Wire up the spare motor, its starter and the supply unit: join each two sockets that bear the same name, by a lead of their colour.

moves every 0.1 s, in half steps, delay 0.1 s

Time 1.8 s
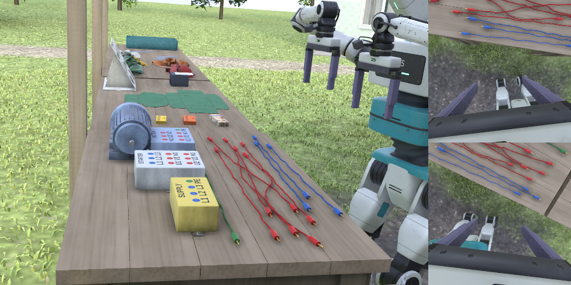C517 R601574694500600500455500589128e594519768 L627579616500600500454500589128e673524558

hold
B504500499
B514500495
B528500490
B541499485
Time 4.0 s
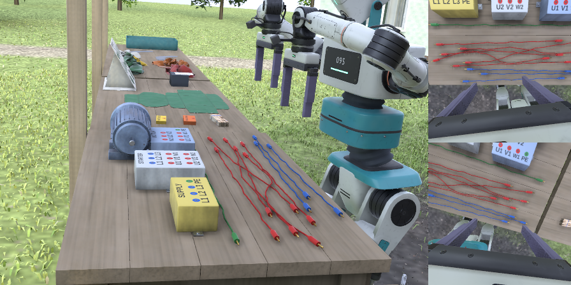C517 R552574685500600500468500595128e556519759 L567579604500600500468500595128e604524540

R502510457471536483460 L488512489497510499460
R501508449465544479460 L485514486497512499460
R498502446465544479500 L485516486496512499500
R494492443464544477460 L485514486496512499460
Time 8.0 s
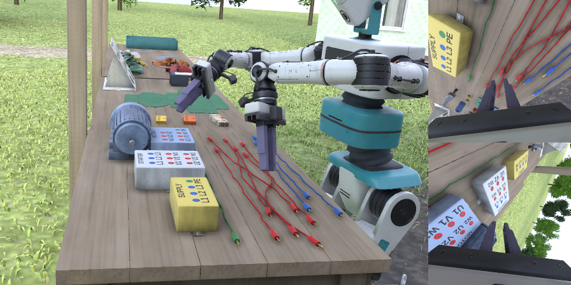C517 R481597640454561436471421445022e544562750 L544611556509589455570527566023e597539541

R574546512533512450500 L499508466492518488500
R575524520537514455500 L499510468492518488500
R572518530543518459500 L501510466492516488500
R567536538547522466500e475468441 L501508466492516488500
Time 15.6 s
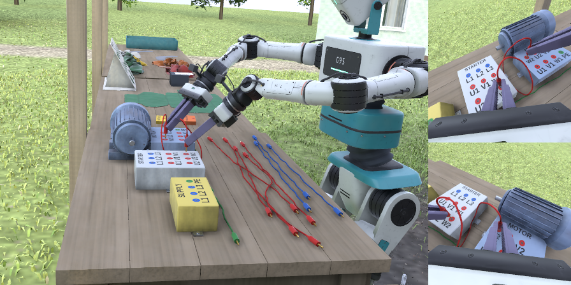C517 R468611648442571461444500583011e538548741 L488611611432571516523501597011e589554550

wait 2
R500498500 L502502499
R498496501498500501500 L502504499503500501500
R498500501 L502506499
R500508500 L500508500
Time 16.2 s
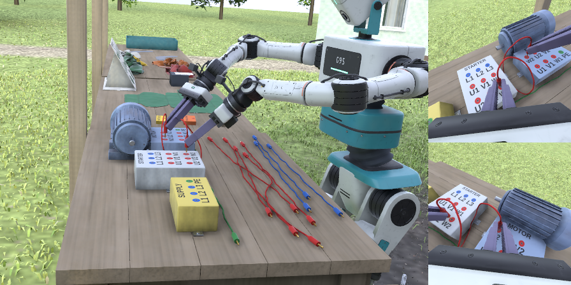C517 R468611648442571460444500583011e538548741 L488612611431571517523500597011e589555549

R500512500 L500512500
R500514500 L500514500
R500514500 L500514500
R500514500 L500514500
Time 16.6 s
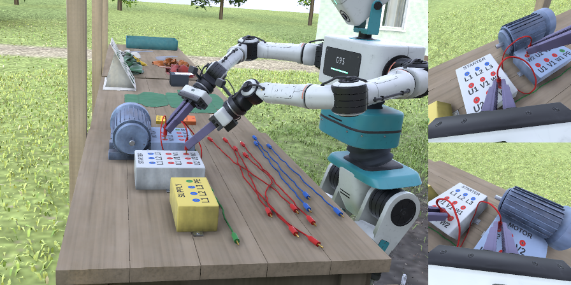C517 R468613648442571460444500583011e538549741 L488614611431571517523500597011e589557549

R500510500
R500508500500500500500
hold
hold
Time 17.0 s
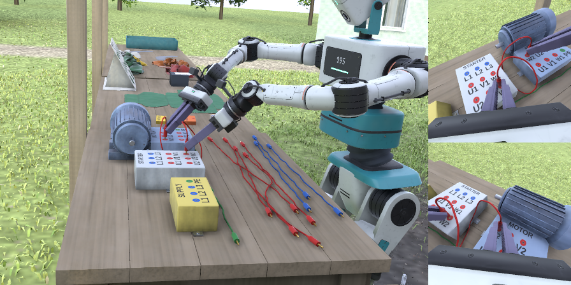C517 R468614648441570460444500583011e538550741 L488614611431570517523500597011e589557549

R502520499 L503522501
R502530499 L504534501
R504536501 L504540501
R506540500 L507544502
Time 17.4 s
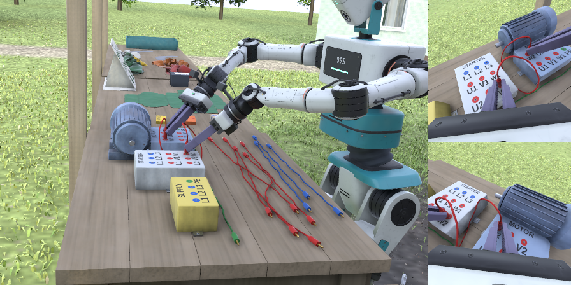C517 R468616648440569460444500583011e539552741 L488616611429569516523501597011e590559549

R507548502 L507552502
R509546501 L509556501e498510505
R509548501
R509546501
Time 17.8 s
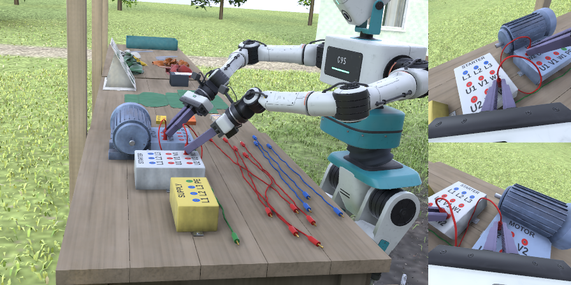C517 R468617648438567459445499583011e539554741 L488617611428567517523501597012e590560549

R507534502e498494494 L508536499
R506520500e495484493 L506522498
R504504501 L504506499
R502492499 L502494499
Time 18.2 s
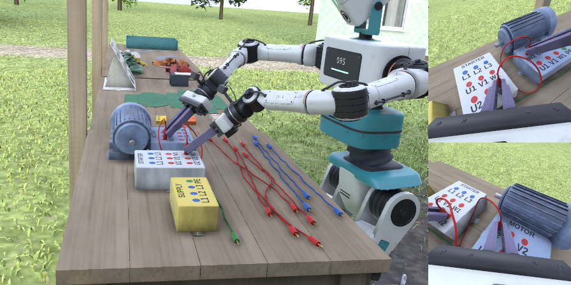C517 R468617648440569460444500583011e538552741 L488617611430569517524500597012e589559549

R502490499 L502492499
hold
hold
R502492499498500501511 L502492499500500500511
L502494499
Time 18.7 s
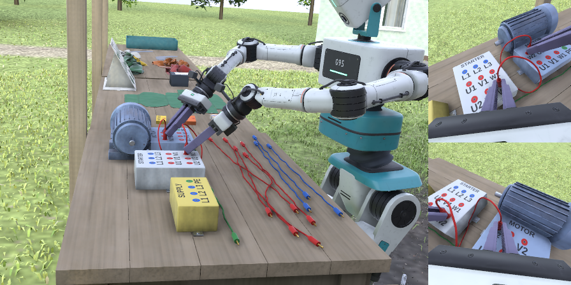C517 R468617648442571461444500583011e538550741 L488617611432571517523500597012e589558550

R502494499 L502496499
R502496499 L502498499
R502496499 L502498499
R503500503 L502498499
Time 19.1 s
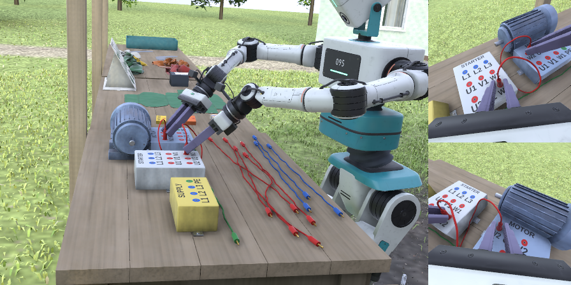C517 R468616647441570460444500583022e538550741 L488617611432571517523500597023e589558550

R510488509 L513484495
R520472514 L529468492
R530460519 L539454490
R534454524504498499500 L545444490497500497500
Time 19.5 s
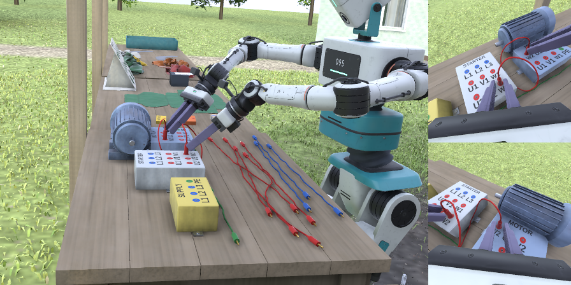C517 R471612650441570460444501583022e540548745 L492612610432571517523500597023e592555545

R537444525511494496500 L549432489490506489500
R539436526521488493500e508478510 L554426485483514481500e511428490
R544436529533480486500e505442496 L563434473474520473500
R551446531543474483500e502424480 L571452462467524467500
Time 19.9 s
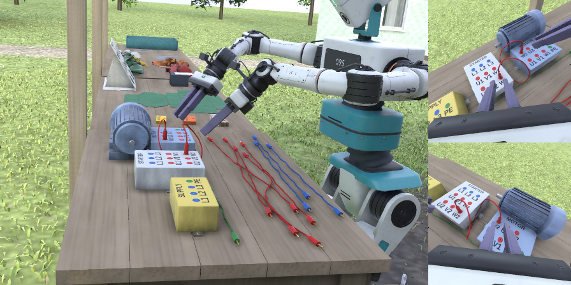C517 R480599655447577465439494579022e543540749 L503597607439578514530507595023e596542542

R561460534546472481500e500438475 L578476451464526464500
R571486538548472481500e497460473 L579496442464526464500
R574502540548472481500e496466470 L578510438466526463500
R576514541550472480500 L577518437465526461500
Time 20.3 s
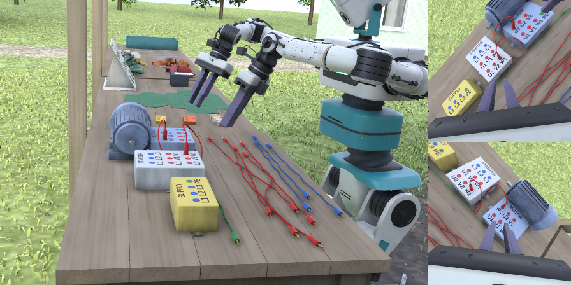C517 R493592663463592484423479560022e543529744 L520593596462592500551520584023e598533542

R575520539550472480500 L577522437463526462500
R573524538548470481500 L577524437464526464500
R574526540548470481500 L577522437464526464500
R574526540548472481500e489486446 L575522437464526464500e498488505
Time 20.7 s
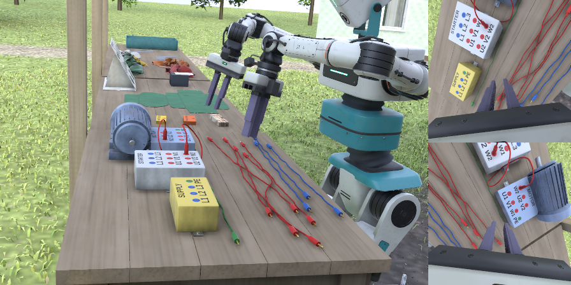C517 R510596671477597512409475533022e540526735 L536597582485597480572524566023e599531542

R573526538548474481500e487488441 L576522439464526464500e498488507
R573524538548472481500e489492438 L576522439464524464500e498490505
R571528538548472481500e494484430 L576522439465524466500e497480510
R568534537546472481500e494490424 L574526440465526466500e497470516
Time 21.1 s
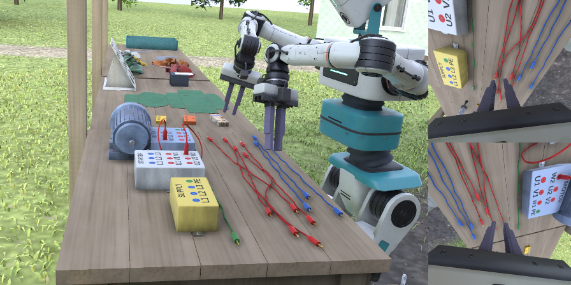C517 R526602680485589542402482504022e538523722 L553602569504589456588518544023e599528543

R565542534545474482500e496500417 L572532439466524465500e490478519
R558548532543476483500e497510414 L565542443468522469500e484502514
R542552528532484489500e496524434 L552552454477518476500e484522508
R528554520519490493500e493536456 L537556468486510484500
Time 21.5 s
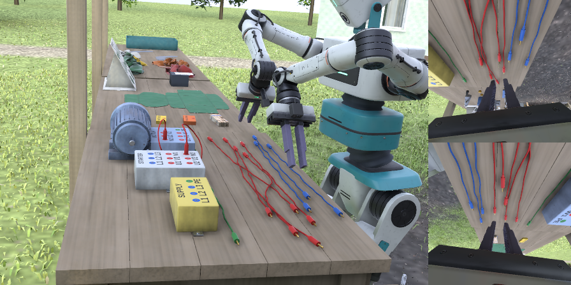C517 R539611687485573567402497481022e537525705 L568610556513573433597505524023e597527546

R515552514e492536477 L520554480493504492500
R505544507501498497500e493528492 L509550490
R499534503e496518495 L502538495
R499522503e497510499 L499526498500500500500
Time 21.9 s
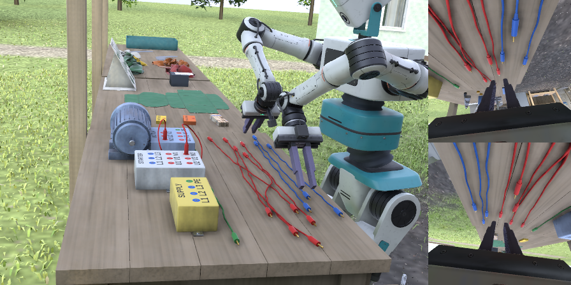C517 R541621690484569570403500478022e536532701 L572621552515569429598500521023e594533546

R500512500 L500514500
R500504500
hold
hold
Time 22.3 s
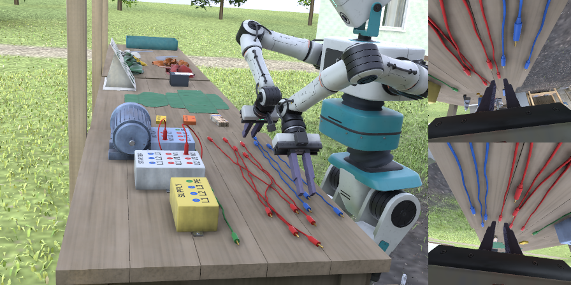C517 R541624690484570570402500478022e536532701 L572624551515569429598500521023e594534546

R493522517 L500520481
R486544537 L503542461
R484552550501500502500 L507550449
R486546550 L509544448
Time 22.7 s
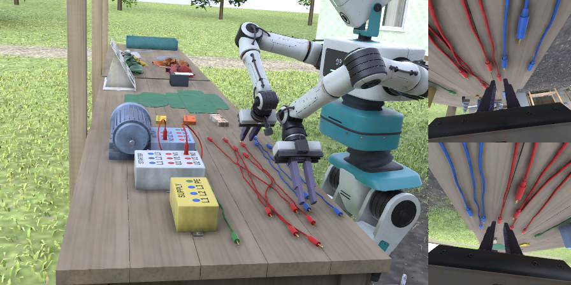C517 R539631697484569570402500478022e534536705 L572631544515569429598500521023e596538543

R493534534 L507534466
R497522516 L504522486e512520485
R499510504 L501512496e504516494
hold
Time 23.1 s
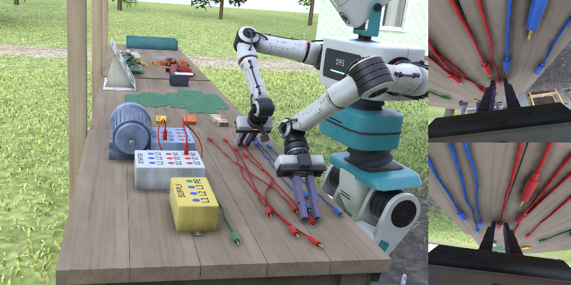C517 R538636701484569570402499478022e534539708 L574636540515569430598500521022e598542540

hold
R500502500499500498478 L500502500500502500477
hold
hold
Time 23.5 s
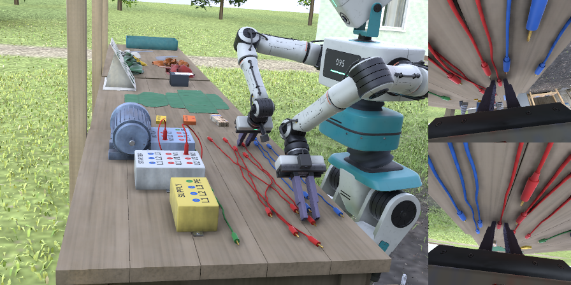C517 R538636701484570570402500478022e534539708 L573636540514569429598500520023e598542540

hold
hold
hold
hold
hold
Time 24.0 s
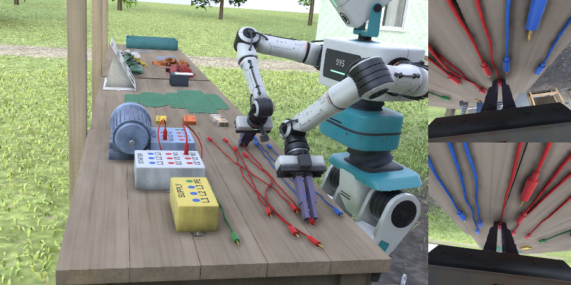C517 R538636701484570570402500478011e534539708 L573636540514569429598500520011e598542540

R501488497 L499480503
R502472495 L498458507503498501500
R502456493496502501500 L497438510503498503500
R502448493495504504500 L498428511506496504500
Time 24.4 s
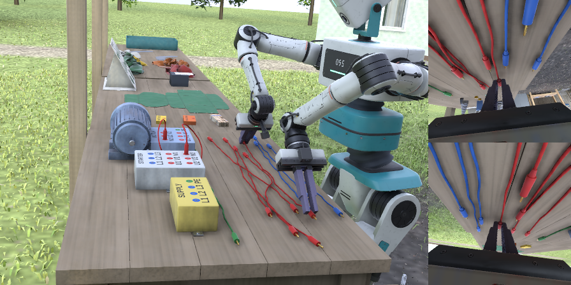C517 R538629700484571569402499479011e534536710 L573626541514571431598502521011e600537539

R503440490489508504500e511448530 L496416514512492509500
R501432491481512507500 L493406515517490513500
R500424487471520513500 L479398524524486519500
R495418487463524515500 L462396537529482522500
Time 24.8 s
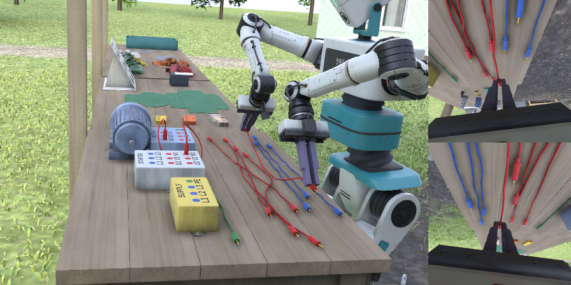C517 R538616698485579559401491488011e538524721 L571608545511580441596508528011e612527534

R485416482459526515500 L437408550532480525500e524462502
R473418478459526515500 L417428559533480527500e500470513
R456424473459526517500 L399452568533482528500e479484518
R442434468457528517500 L389470571536482530500e467498520
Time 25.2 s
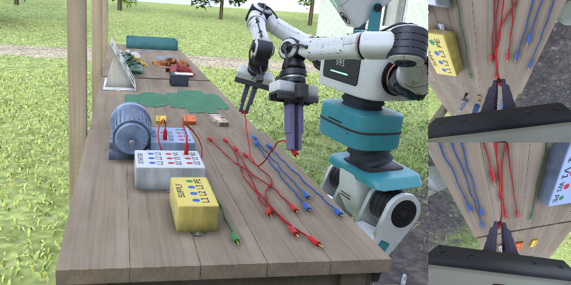C517 R533598694484592535403478513011e547516742 L554592557501593464588516545011e612520536

R428448464455528518500 L384482573536480530500e464508519
R420460465455528518500 L382486574536480530500e462512520
R415470464454526519500 L380488574537480532500e464516519
R411478464454526519500 L382488574537480532500e461518522
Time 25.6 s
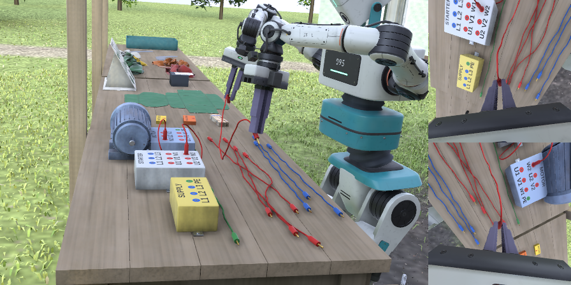C517 R516589686476597506412475540011e553519754 L529588574484598490576519563011e604522541

R411482464454528519500 L382488574537480532500e463522522
R410482462454528520500 L380488574539478531500e463526522
R410490462454528520500 L379490573539478531500e462528524
R411500464454528519500 L381490572537480532500
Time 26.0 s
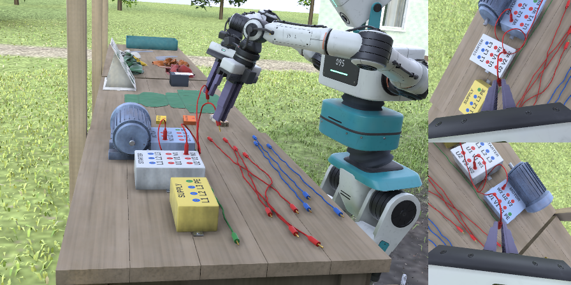C517 R496585678461590481426482565011e554525759 L503584590463592513561513578011e595527547

R416520466455526518500 L384500573535480532500
R425540469457526517500 L389516569534480530500
R447558476465520515500e497536510 L406544559530484525500
R469566485476514511500 L431568544522488520500e477554519
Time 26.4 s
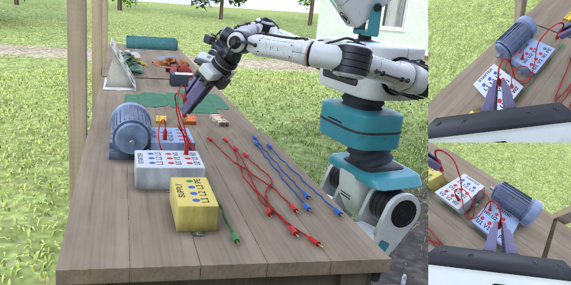C517 R479595672444575463443498582011e553533762 L479589606442576529546502589011e587537554

R488566491487508507500 L458578525514492514500e483546512
R499560496494502502500 L481578511507496508500
R502550499 L494572506503498503500
R500540500 L499560503
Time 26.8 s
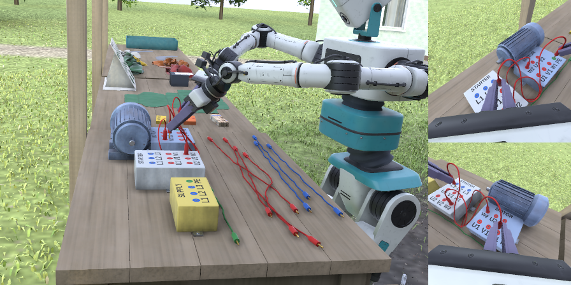C517 R478605671442572461444500583011e552538762 L474603608437571531544499590011e584547556

R502528499500500500500 L502542499
R502520499 L502528499
L502514499
R500502500 L500506500
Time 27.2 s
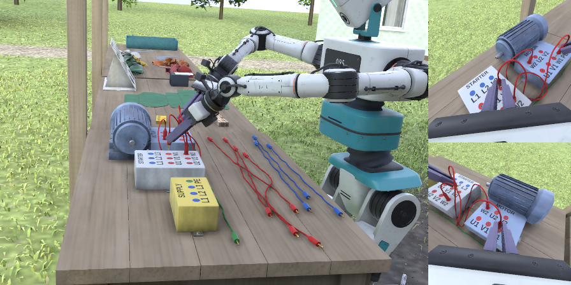C517 R479610671442572461444500583011e551540761 L474610609437571531543499590011e584550556

hold
hold
R500506500499500503500 L501506502
R500510500 L503512501
R500512500 L502514499
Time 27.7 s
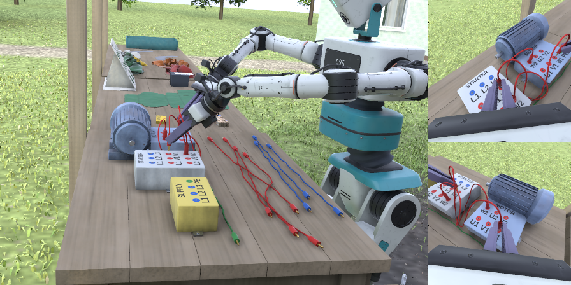C517 R479611671442571461444500583011e551541761 L475611609437571531543500590011e584551556

R498510501 L500512500
R500512500 L500512500
R500514500 L500512500
R500514500 L502516499
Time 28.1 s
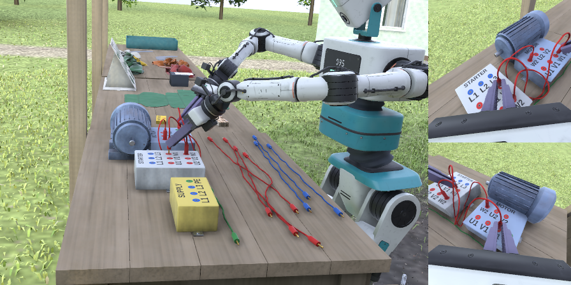C517 R478613671441571461444500583011e551542761 L474613609437571531543500590011e584552556

R500514500 L502516499
R500514500 L500514500499500498500
hold
hold
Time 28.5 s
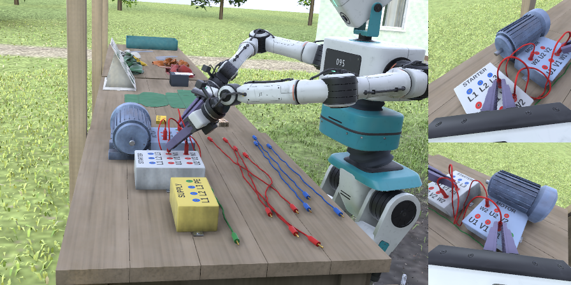C517 R478615671441571461444500583011e550543761 L474615609436571531543500590011e584553556

hold
R503518501 L503516501
R503530501 L504528501e497506503
R504538501 L504536501
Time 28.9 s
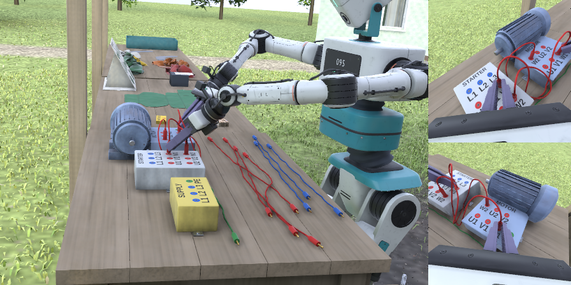C517 R478616671440569460444499583011e550544761 L475616609435570531543501590011e584553556

R507546502 L507546502
R507552502 L507552502
R510552503 L509552501
R510554503 L509554501
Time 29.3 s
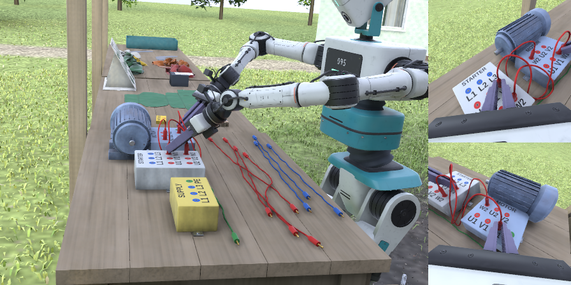C517 R478617671437567459445499583011e550546761 L474617609433568531543501590011e584554556

R510552503 L509552501
R507540502 L509540501
R505524502e495484491 L506526500
R503510501e495480491 L504510501e493492509
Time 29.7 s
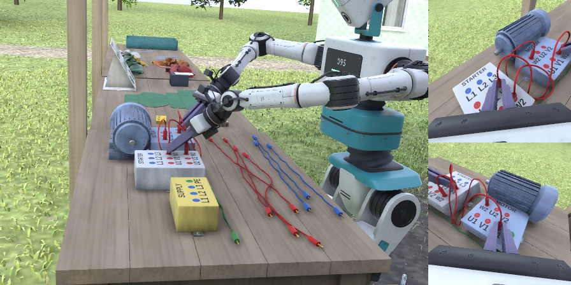C517 R478617671439568460444499583011e551545761 L474617609434568531543501590011e584555556

R500498500e495480491 L502498499
R500494500e496490495 L502496499
Re500496500
hold
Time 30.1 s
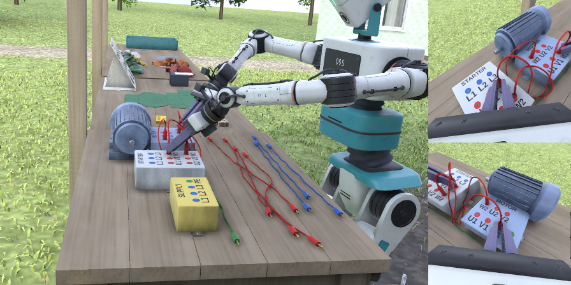C517 R478617671442571461444500583011e550543760 L474617609437571531543500590011e584553557

hold
R500496500499500503514 L502498499500500500511
R500498500 L502500499
R500500500
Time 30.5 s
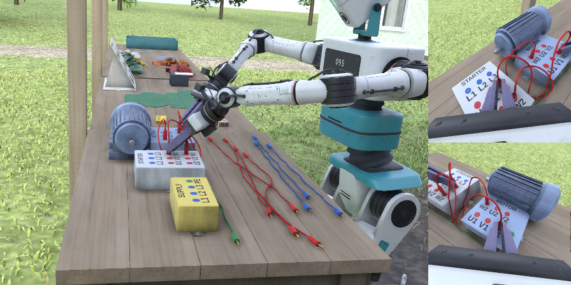C517 R478617671441571461444500583011e550543760 L474617609437571531543500590012e584553557

L502502499
hold
R503500503 L502496499
R508492506 L513482493
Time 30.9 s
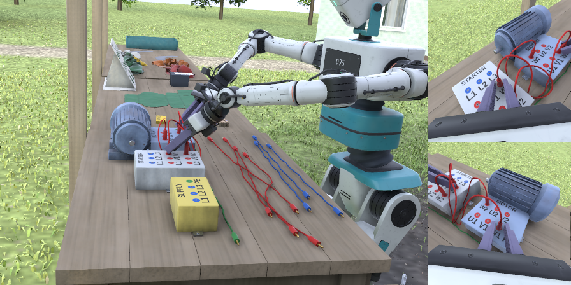C517 R479616671441571461444500583025e550543761 L475616609437571531543500590022e584553556

R513482508 L526466489
R519474512 L536456483
R522470515502500499500 L542446481497502499500
R524466519504498499500 L545434478488506491500
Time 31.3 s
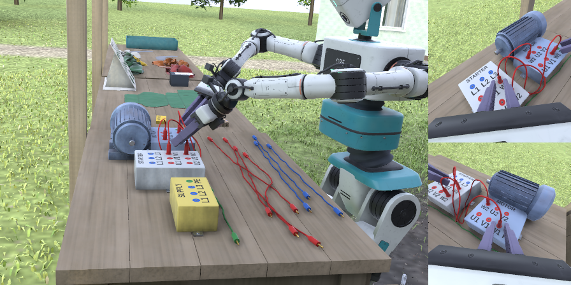C517 R483610674441571461444499583025e554542765 L483606604438572530544501590022e589547549

R526462518508496497500 L546426475481512483500e518438490
R528460518521488493500 L547434460473516478500
R528458518534480488500 L549450442465520472500
R522456515543474485500e485444469 L545472429462522471500
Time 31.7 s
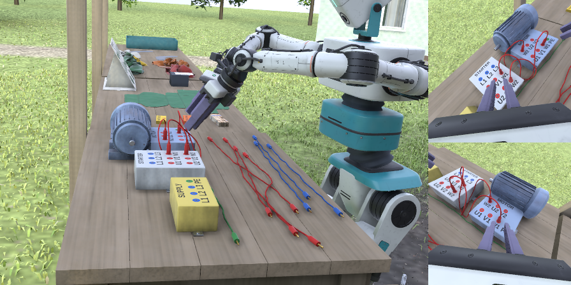C517 R488602678448579467437491577025e556537766 L492593596451585521554511584022e592535548

R521460516547470483500e478440457 L541494424465522472500
R520464520547470483500 L536510421467520472500
R518470526547472483500 L533516420467518472500
R510488535547472483500 L530516424465518474500
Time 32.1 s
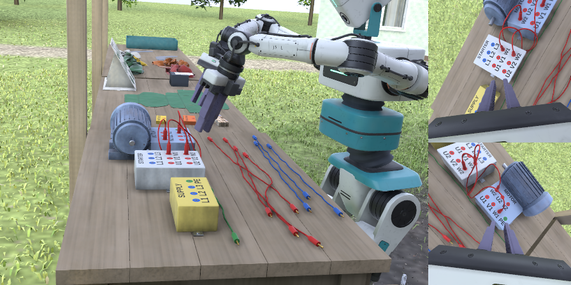C517 R493594682464592487420477556025e552526757 L500594579472596503569518570022e590531552

R502506542547470483500 L529518422465518474500e487492524
R498520543547470483500 L529520420465518474500e484490527
R493528541545472484500 L529520420465520474500
R492532537546472486500 L531520421465520474500
